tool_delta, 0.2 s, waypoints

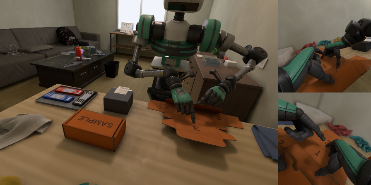R 259 383 531, 28 94 -21, 11 -25 -96, 68, tips 16 -9 122, 15 103 124, 6 44 74, -10 40 66, -21 39 60. L 318 339 578, -68 72 -13, 39 50 77, 69, tips 17 9 124, 15 -105 123, 6 -44 74, -10 -40 66, -21 -39 60. Base. Camera 412, 4 46 88, 100 -8 0

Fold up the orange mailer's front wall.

R499496512498500500499t503500500i500502500m500500501r500500500l500500500 L486497506492506489484t497495501i500501500m500500501r500500500l500500500 B500500500
